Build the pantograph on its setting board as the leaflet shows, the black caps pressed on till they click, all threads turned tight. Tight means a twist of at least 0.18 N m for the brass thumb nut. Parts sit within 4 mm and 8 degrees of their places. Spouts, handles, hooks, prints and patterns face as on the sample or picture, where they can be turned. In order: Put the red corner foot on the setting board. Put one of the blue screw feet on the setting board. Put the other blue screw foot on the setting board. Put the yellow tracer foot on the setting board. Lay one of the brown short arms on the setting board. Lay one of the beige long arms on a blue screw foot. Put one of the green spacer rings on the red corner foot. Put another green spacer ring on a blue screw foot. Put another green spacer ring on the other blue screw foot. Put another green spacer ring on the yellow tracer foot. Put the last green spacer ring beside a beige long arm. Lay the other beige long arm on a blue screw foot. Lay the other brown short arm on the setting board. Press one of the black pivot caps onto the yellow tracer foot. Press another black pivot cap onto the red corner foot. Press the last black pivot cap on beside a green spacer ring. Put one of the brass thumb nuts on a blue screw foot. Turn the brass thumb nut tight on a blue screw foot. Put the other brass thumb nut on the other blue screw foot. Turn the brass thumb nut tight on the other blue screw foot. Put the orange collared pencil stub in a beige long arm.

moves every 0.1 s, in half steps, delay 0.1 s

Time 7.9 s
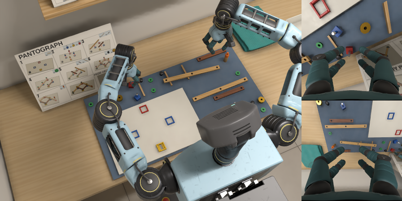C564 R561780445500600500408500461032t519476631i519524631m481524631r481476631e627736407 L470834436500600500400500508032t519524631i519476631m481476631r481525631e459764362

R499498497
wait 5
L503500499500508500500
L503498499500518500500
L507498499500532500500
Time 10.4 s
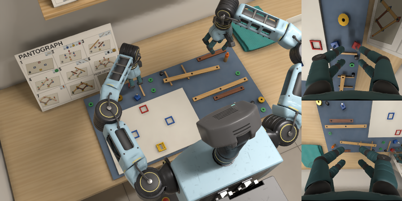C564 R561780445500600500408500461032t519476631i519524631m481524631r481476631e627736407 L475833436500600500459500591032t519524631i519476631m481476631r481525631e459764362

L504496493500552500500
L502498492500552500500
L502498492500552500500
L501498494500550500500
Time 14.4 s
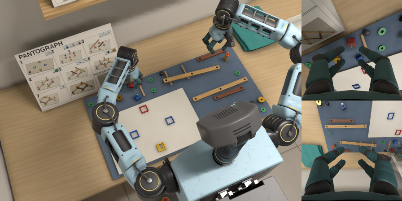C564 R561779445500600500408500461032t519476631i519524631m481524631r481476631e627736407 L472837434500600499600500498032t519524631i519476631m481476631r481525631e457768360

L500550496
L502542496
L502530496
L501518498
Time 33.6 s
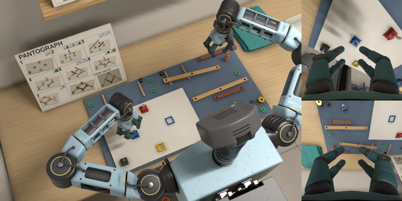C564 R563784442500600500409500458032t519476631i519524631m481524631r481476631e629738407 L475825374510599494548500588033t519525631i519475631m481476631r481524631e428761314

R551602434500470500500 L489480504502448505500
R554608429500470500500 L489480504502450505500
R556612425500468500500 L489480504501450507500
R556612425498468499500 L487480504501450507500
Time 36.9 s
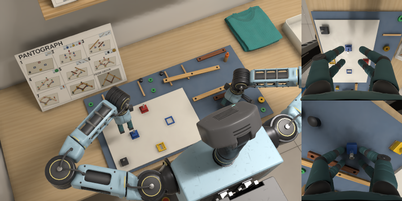C564 R585847414500600500436500423032t519476631i519524631m481524631r481476631e655765396 L467815377500600500461500592033t519525631i519475631m481476631r481524631e428758312

R501500498
hold
Rt500505500i500494500m500494500r500506500
hold
Rt500505500
Rt500505500i500494500m500494500r500506500
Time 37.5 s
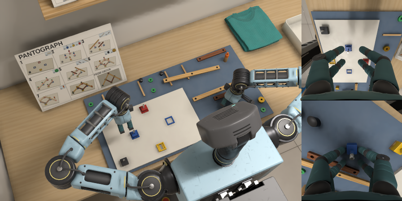C564 R585847414500600500436500423026t519479631i519521631m481521631r481479631e655766396 L467815377500600500461500592033t519525631i519475631m481476631r481524631e428758312

Rt500505500i500494500m500494500r500506500
Rt500501500i500499500m500494500r500506500
Rm500494500r500506500
Rt500500499m500494500r500506500
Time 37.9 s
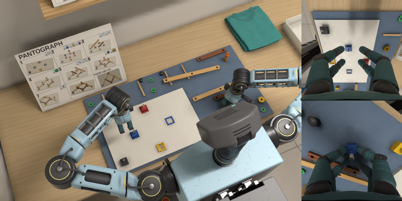C564 R585847414500600500436500423021t519482632i519519632m481515631r481485631e655766396 L467815377500600500461500592033t519525631i519475631m481476631r481524631e428758312

Ri500499499m500494500r500506500
Rm500494500r500506500
Rm500494500r500506500
Rt500504499i500492498m500495498r500505498
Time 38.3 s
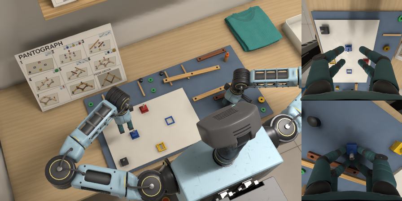C564 R585847414500600500436500423022t519481631i519519632m481508631r481492631e655766396 L467815377500600500461500592033t519525631i519475631m481476631r481524631e428758312

Rt500508497i500486495m500490494r500510494
Rt500512496i500481493m500485491r500515491
Ri500483493m500486492r500514492
R499490497
R496482498500498500500i500483493
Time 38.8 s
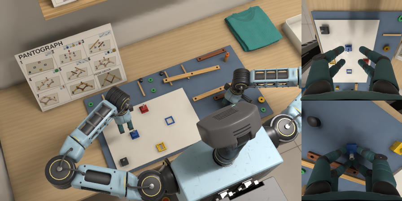C564 R585847414500600500436500423019t519483631i519517631m481506630r481495630e655766396 L467815377500600500461500592033t519525631i519475631m481476631r481524631e428758312

R481476493500492500500
R462476487500484500500
R434480480500472500500
R411482473500462500500e417476568
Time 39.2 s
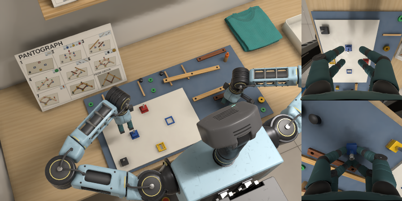C564 R583844413500600500439500421019t519483631i519517631m481506630r481495630e654765397 L468815377500600500461500592033t519525631i519475631m481476631r481524631e428758312

R395486468500456500500 Le502490501
R387486466500452500500
R384488464499452502500
R385488462499450502500
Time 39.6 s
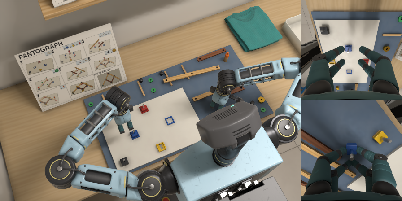C564 R568841409501600500458501409019t519483631i519517631m481506630r481495630e640761408 L467815377500600500461500592033t519525631i519475631m481476631r481524631e428757312

R385490462499450502500
R385488462499450502500
R386490460499450502500
R386488463501450503500
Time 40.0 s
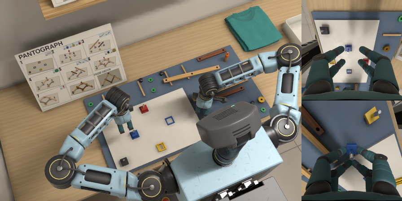C564 R550840404501600500483500401019t519483631i519517631m481506630r481495630e620759416 L467815377500600500461500592033t519525631i519475631m481476631r481524631e428756312

R387490461501450503500
R388490464501452503500
R389490462499452502500e384504491
R393492464499452502500e389506485
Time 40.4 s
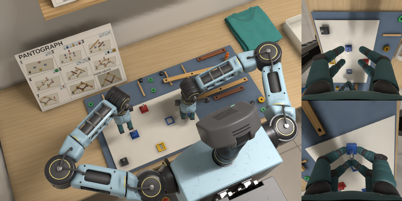C564 R532838398501600500511500401019t519483631i519517631m481506630r481495630e601760418 L467815377500600500461500592033t519525631i519475631m481476631r481524631e428756312

R404496468499456502500e404506481
R421502474501464503500
R448510483501476503500
R473514491
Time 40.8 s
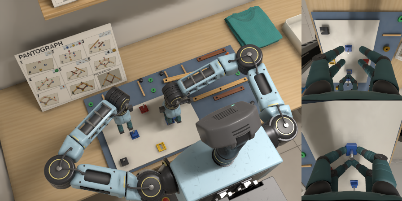C564 R516838393501600500534499406019t519483631i519517631m481506630r481495630e585761415 L467815377500600500461500592033t519525631i519475631m481476631r481524631e428756312

R490514497
hold
hold
R503500499
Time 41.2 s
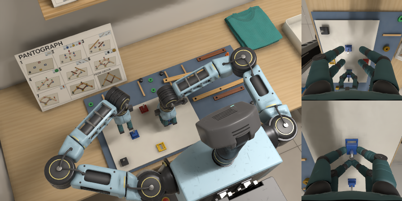C564 R512840392501600500540500408019t519483631i519517631m481506630r481495630e581762414 L467815377500600500461500592033t519525631i519475631m481476631r481524631e428756312

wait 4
R504498500
hold
hold
hold
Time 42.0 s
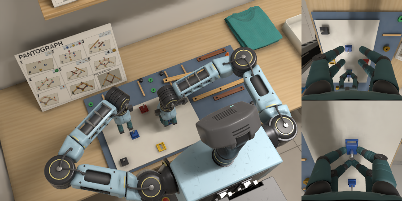C564 R512840392500600500540500408019t519483631i519517631m481506630r481495630e582762414 L467815377500600500461500592033t519525631i519475631m481476631r481524631e428756311

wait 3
R503506499
R503514499
R503520499
R503520499
R503518499
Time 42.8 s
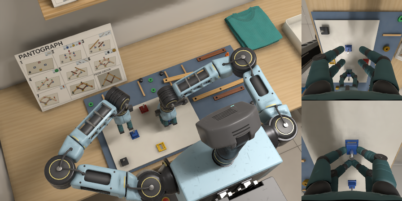C564 R512842392500600500539500408019t519483631i519517631m481506630r481495630e581763414 L467815377500600500461500592033t519525631i519475631m481476631r481524631e428756311

R504514497
R504510497
hold
hold
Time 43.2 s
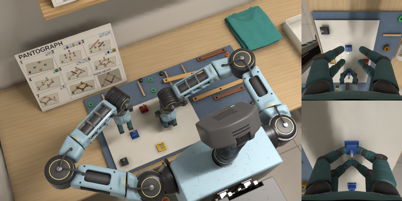C564 R512844392500600500540500408018t519483630i519517631m481506630r481495630e581765414 L467815377500600500461500592033t519525631i519475631m481476631r481524631e428756311

hold
Rt500508498i500487496m500490495r500510495
Rt500503499i500496498m500497498r500503498
Rt500499500i500501500m500501500r500499500
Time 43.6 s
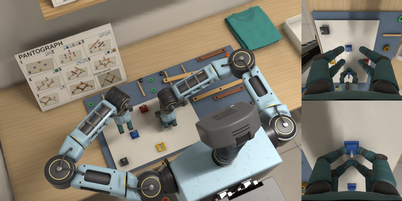C564 R512845392500600500540500408019t519483631i519517631m481506630r481494630e581765414 L467815377500600500461500592033t519525631i519475631m481476631r481524631e428756312

Rt500497500i500503500m500503500r500497500
Rt500495500i500505500m500505500r500495500
Rt500491500i500508500m500515500r500485500
Rt500494500i500506500
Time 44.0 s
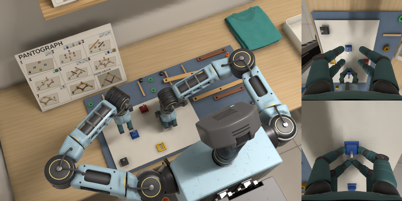C564 R512845392500600500539500408026t519479631i519521631m481509630r481491630e581765414 L467815377500600500461500592033t519525631i519475631m481476631r481524631e428756312

Rt500499500i500501500m500512501r500488501
hold
hold
hold
